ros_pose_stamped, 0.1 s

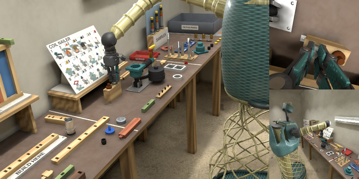R 786 -198 118, 0 0 -100, 33 94 0, 11. Base. Camera 275 1486 845, 21 -88 -42, -98 -19 -9
pose: {position: {x: 0.7862, y: -0.1982, z: 0.1175}, orientation: {x: -0.169, y: -0.986, z: 0.000, w: 0.002}}
gripper: {position: 0.0108}
base: {forward: 0.0000, left: 0.0000, turn_left: 0.000}

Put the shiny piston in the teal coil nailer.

pose: {position: {x: 0.7865, y: -0.1973, z: 0.1311}, orientation: {x: -0.169, y: -0.986, z: 0.000, w: 0.002}}
gripper: {position: 0.0000}
